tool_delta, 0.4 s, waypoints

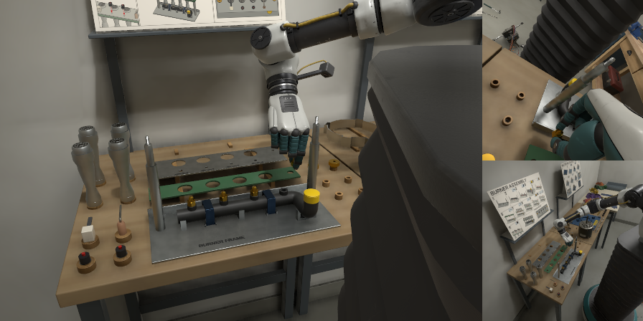R 106 323 658, 0 100 0, 12 0 -99, 3, tips 16 33 124, 17 57 125, 7 45 62, -11 42 56, -22 42 51. Base. Camera 393, -1 44 90, 100 2 0

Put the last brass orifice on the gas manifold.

R467556493500500503497t502510497i501490497m500500500r500500500l500500500 B500500500
